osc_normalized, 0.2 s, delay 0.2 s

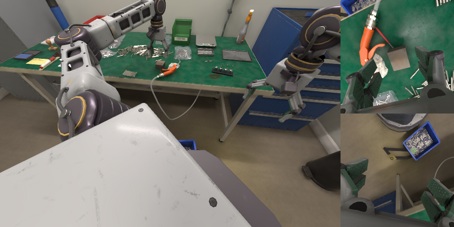R 497 102 148, 0 0 -100, 0 100 0, 112. L 471 717 96, 1 1 -100, -64 77 0, 80. Camera 71 65 465, 37 50 -78, 80 -60 0

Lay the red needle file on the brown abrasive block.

[-0.002, -0.001, 0.001, 0.000, 0.000, 0.000, -1.00, 0.037, 0.033, -0.127, 0.000, 0.000, 0.000, -0.25]
